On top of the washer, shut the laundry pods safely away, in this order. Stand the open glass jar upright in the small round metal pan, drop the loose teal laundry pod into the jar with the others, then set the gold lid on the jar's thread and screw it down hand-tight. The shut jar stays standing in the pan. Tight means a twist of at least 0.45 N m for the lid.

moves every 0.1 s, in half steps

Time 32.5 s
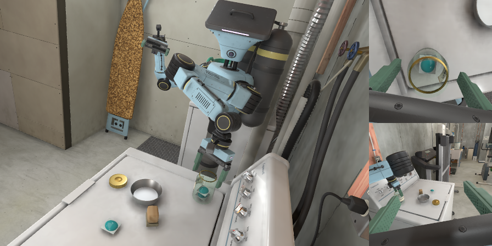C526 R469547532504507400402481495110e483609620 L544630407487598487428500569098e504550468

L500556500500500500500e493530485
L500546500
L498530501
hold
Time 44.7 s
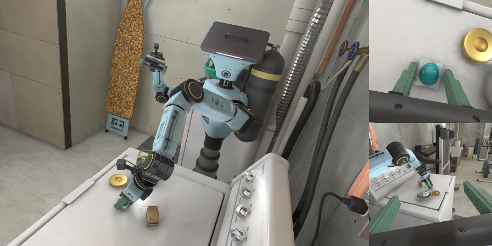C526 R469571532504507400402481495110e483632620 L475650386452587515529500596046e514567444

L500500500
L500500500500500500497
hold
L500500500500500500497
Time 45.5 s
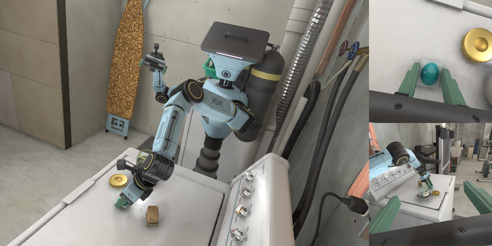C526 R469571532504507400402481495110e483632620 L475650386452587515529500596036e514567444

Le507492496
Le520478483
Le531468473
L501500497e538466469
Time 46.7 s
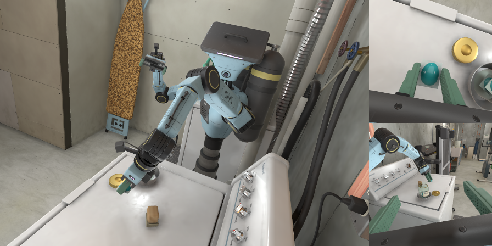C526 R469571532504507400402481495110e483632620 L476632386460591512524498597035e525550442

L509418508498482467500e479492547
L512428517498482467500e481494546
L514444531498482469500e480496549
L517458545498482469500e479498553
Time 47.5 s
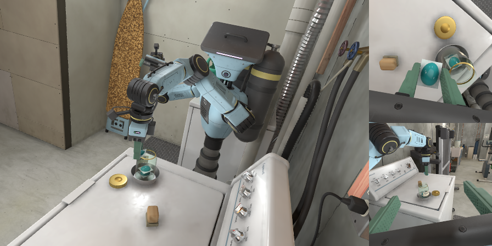C526 R469571532504507400402481495110e483632620 L483612405504600504496496600035e517549468

L526500586498484469500e485512578
L522500581499484471500e488514567
L518502562500488479500e493512549
L511502541499492485500e500504527
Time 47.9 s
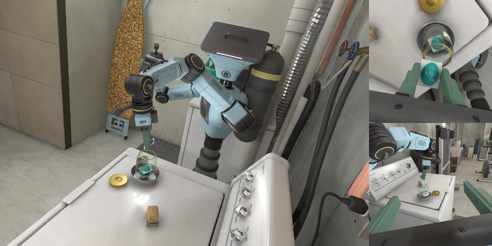C526 R469571532504507400402481495110e483633620 L487612421522597504485499599035e514551483

L506500519e503496510
L502500506
hold
hold
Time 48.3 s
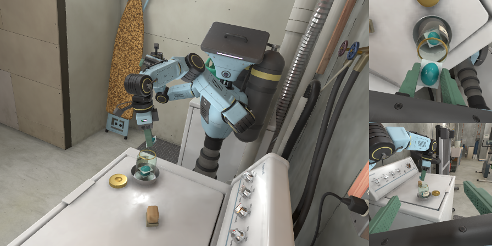C526 R469571532504507400402481495110e483632620 L489612424527596504483500599035e515551485

L496516499501500497490
L495530497501500497490
L497536499502500499490
L500530500500500500533
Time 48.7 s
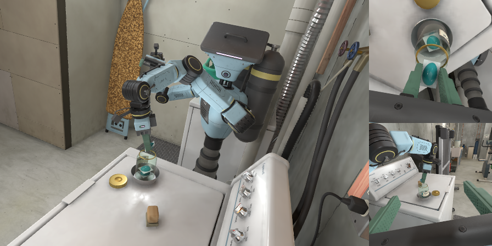C526 R469571532504507400402481495110e483633620 L488618424528596505483499598028e513553484

L500518500
hold
hold
hold
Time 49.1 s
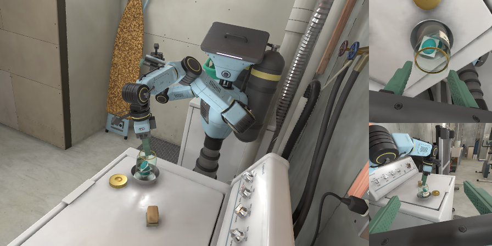C526 R469571532504507400402481495110e483632620 L488620424528596505483500599062e512555484

hold
hold
hold
R503510484 L490480495500496506526e508486493
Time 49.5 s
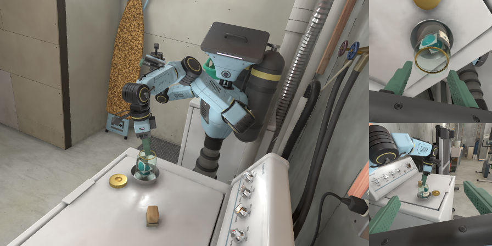C526 R469571532503507400402481495110e483632620 L488620424527596505482500598062e512555484

R508524466501502497500 L477466488497492511500e510482486
R515538443504502494500 L453490473495488516500e500498473
R518550427506504494500 L435528462494486521500e487520460
R518558414504504494500 L433562461496486520500e481534460
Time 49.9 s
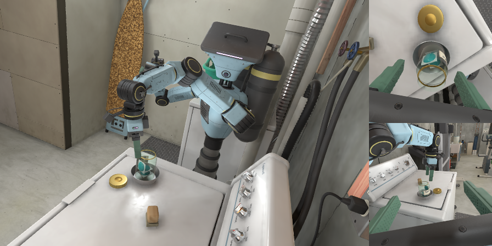C526 R473580518502510401401485497110e483636615 L477620418514599503474501596088e512554478

R520562412504504494500 L443582468495488518500e477542468
R522560411506504494500 L452590474495490516500e479544473
R522560411506504494500 L457586476495490516500e482542476
R522562411506504494500 L467568481496492514500e486532483
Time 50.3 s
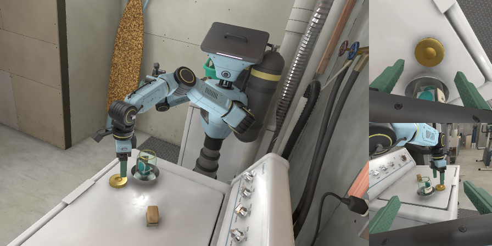C526 R477594499499515401401489499110e484642603 L467638412503600501466500594088e508564472

R522562411506504494500 L477544488497494509500
R520560414506504494500 L490520495
R520560412506504494500
R522562411506504494500 L500500500
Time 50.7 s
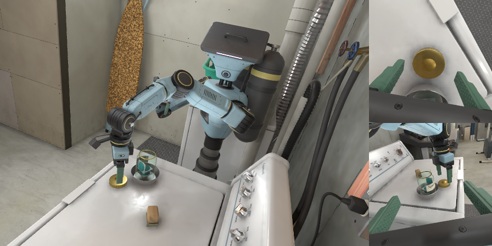C526 R482607479498519402400494501110e487647590 L465642411500600500464500593088e506567471

R522562411506504494500
R520562412506504494500 L500500500
R520560414504504494500
R520556420504504494500
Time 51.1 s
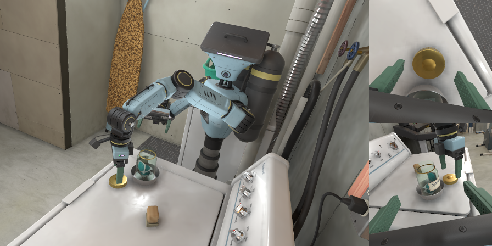C526 R486618463496523403400497504110e494651576 L465642411500600500464500593088e506567471

R517550429505504496500
R511536450505504496500
R507522470
R502510487
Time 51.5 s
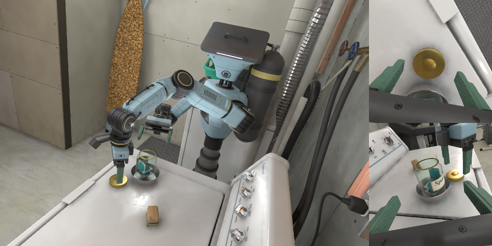C526 R489627451494526404400500506110e498653567 L465642411500600500464500593088e506567471

hold
hold
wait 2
L501520497
L501540497
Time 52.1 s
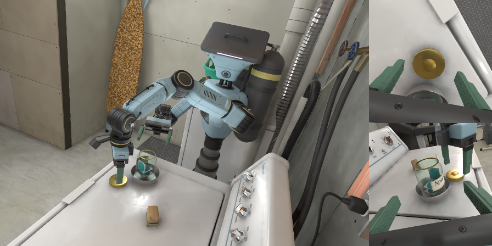C526 R489627451494526404400500506110e499653567 L465644411500600500464500593088e506568470

R500500500 L501544497
L500536500
L500520500
hold
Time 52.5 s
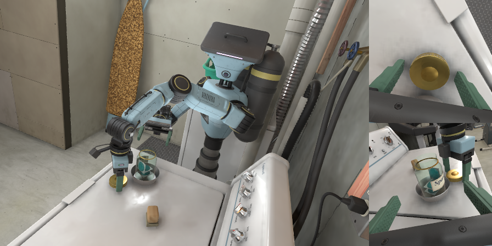C526 R489627451494526404400500506110e499653567 L465651411500600500464500593088e505572470

hold
L500498500500500500460
L500498500502500499460
L500500500500500500460e502494493
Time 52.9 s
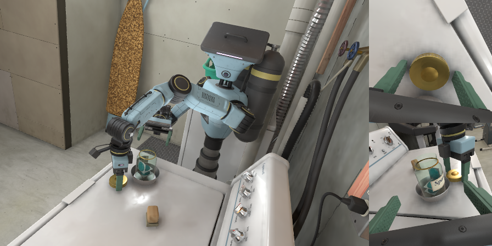C526 R489627451494526404400500506110e499653567 L465651411500600500464500593072e505572470

L500500500500500500460
L500500500500500500490
L500500500500500500490
L500502500500500500490
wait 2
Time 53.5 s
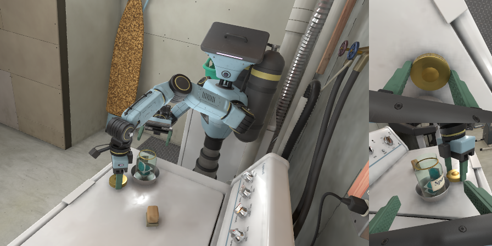C526 R489627451494526404400500506110e499653567 L465651411500600500464500593063e505571469

hold
hold
Re491494505
Re469476516
R500498500e451460524 L500500500
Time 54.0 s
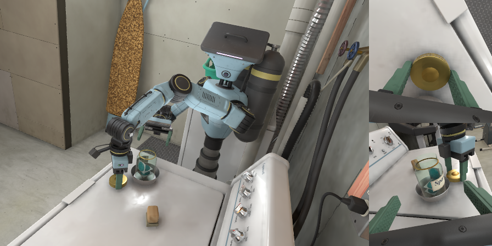C526 R489627451494526404400500506110e496651568 L465651411500600500464500593063e505571469

Re447452525
Re450450522
R500502494e460454513 L500494500
R501512477e482472491 L503478501
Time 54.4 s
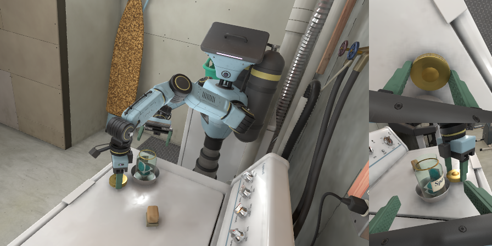C526 R489627450494526404400500506110e486640573 L465650411500600500464500593063e505571469

R500522454 L503456501
R501532430499498498500 L503432501500496500500
R499536418 L505416503500492500500e516458510
R499532420 L505408503500492500500
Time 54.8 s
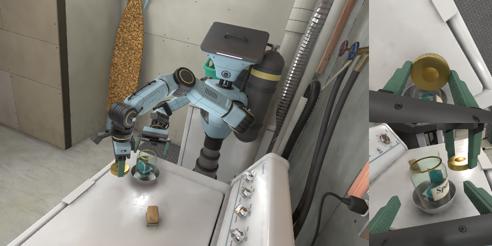C526 R489634435495526403400501505110e489638562 L466635411500600500461500592063e507564471

R498524429 L510406505500492500500
R498520435 L519408513500490500500e521458519
R498514442 L533422523502488499500e525454532
R499510450 L554452537502488499500e524458555
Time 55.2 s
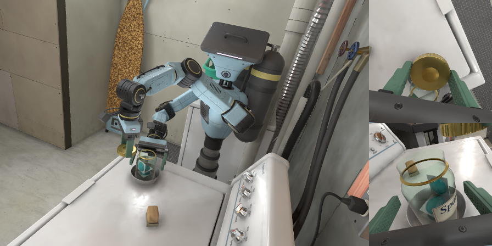C526 R489638421495526403400500505110e493634550 L471617415499600500454499589063e512555476

R498504463 L560480542500490500500e522466562
R498502482 L538496528e521472533
R500500494 L511502509499498498500e516476499
R499502498500500500460 L504504501e516478491
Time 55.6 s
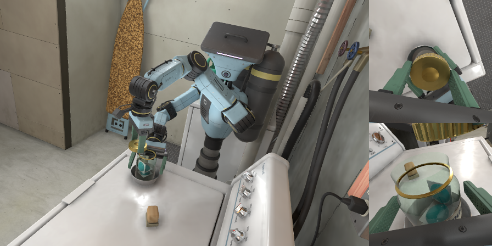C526 R488638417495526403400500505110e496631545 L478616420500600500450500587063e516548483

R500500500500500500460 L526506517500496500500e521474514
R501500502500500500460 L552512536500494500500e533464531
R501498502500500500460 L550510536500494500500e536462528
R500500500500500500460 L535508524500496500500e530470514
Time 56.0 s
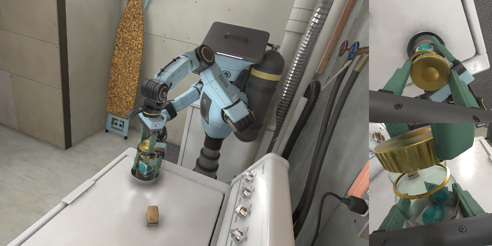C526 R488638417495526403400500505073e496631545 L487618426499600500447500585063e523541488

R497500499500500500490 L516506512e516484505
R498500501500500500490
R500500500500500500490
hold
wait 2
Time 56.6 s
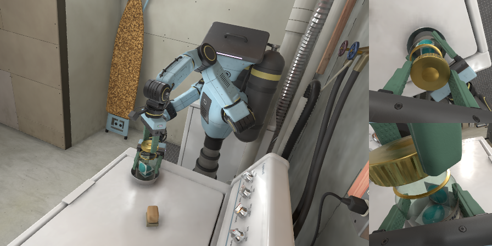C526 R488638417495525403400500505073e495630545 L488619427499600500447500585063e525539488

L503502495496500506500
L503506491493500511500
L505504490492500513500
L504506492493500511500
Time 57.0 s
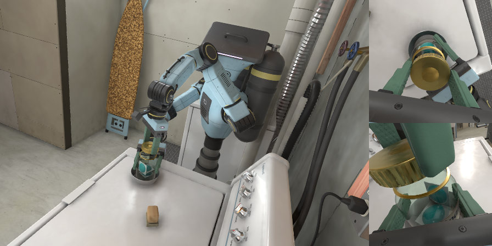C526 R488638417495525403400500505073e496630545 L489619426494600497447500585063e526538489

L503508495496500508500
L499512498
L495510497499500498500
L492506494503500495500
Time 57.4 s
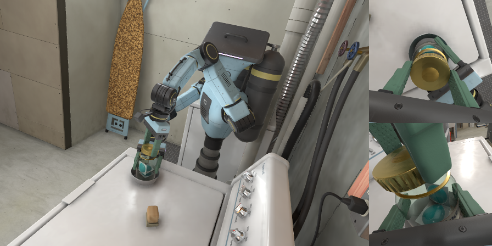C526 R488638417495525403400500505073e495630545 L489621425490599494447500585063e526538490

L492508494505500490500
L497510497506500487500e487510479
L503508501507500489500
L505504503506498492500
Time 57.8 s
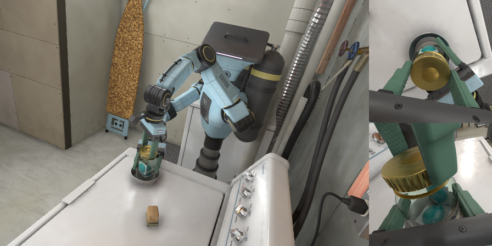C526 R488638417495525403400500505073e496631545 L488622424497600498447500585063e524540486

hold
R496502501502500499500 L501502502501500497500
hold
hold
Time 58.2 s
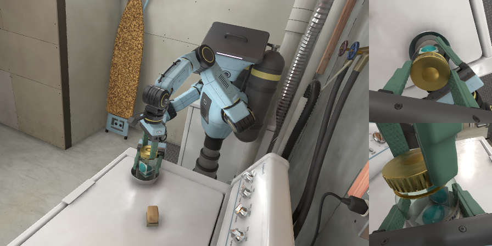C526 R489638418496525403400500505073e495631545 L488623424499600500447500585063e523541485

L503502501
L503504501499504498500
L503504501499520498500
L503504501501540497500
L503504501501564497500
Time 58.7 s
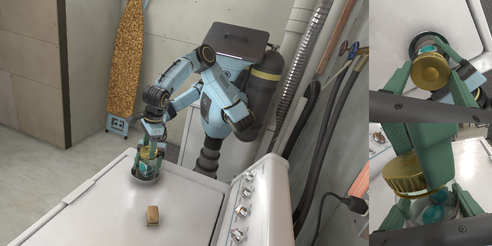C526 R489638418496525403400500505073e495631545 L488623424499600500460500592063e524540485

L503504501499584498500
L504504499499600498500e504496494
L504504499499608498500e496504501
L502504499499610498500e495504504
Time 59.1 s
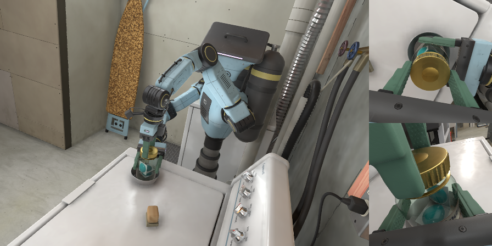C526 R489638417496526403400500505073e495630545 L488623424499600501528500596063e525538483

L502504499497612499500e500500500
L503504497497612499500e501498497
L503504497497610499500e500502500
L501504497497610499500e495504504
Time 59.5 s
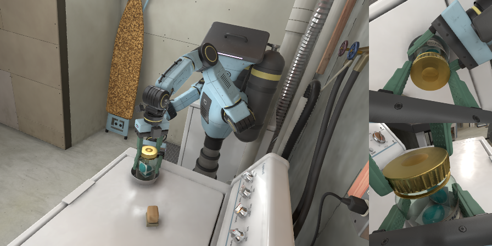C526 R489638417495526403400500505073e495630545 L489623425499600501589500545063e525538482

L501504497496612499500e496504506
L501504496496612499500e500500500
L501504496497612499500e500502500
L501504496498612501500e499502503
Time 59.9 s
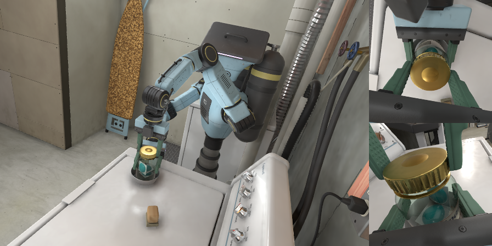C526 R488638417495526403400500505073e495630545 L489623425500600501594500465063e525538482

L499504496496610501500e497502505
L499504496496610501500e496504508
L499504496498612501500e497504505
L497504499498612501500e502500499
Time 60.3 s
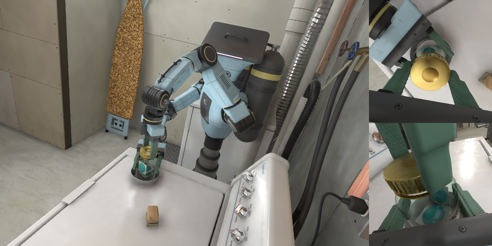C526 R488638417495526403400500505073e495630545 L489623424501600501539501408063e524539483

L497504499499612503500e504496499
L497504499499612503500e500498500
L497504499499608503500e497502503
L498504501498598501500e499502503
